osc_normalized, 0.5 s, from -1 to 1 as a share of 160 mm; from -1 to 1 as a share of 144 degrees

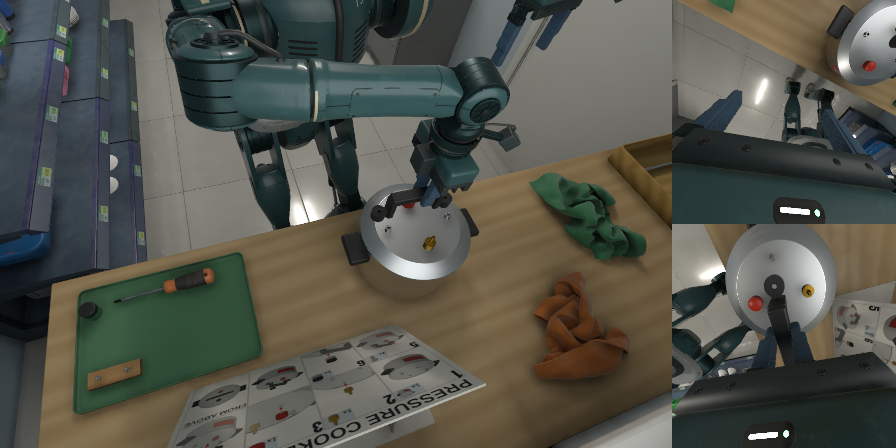R 470 -8 1084, -1 -1 -100, 97 -25 0, 21. L 353 267 1209, 0 0 -100, 0 -100 0, 110. Base. Camera 677 -347 1552, -41 31 -86, 51 86 7

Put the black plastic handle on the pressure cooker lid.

[0.029, 0.189, -0.220, -0.001, 0.001, -0.003, 1.00, 0.000, 0.000, 0.000, 0.000, 0.000, 0.000, -1.00, 0.000, 0.000, 0.000]
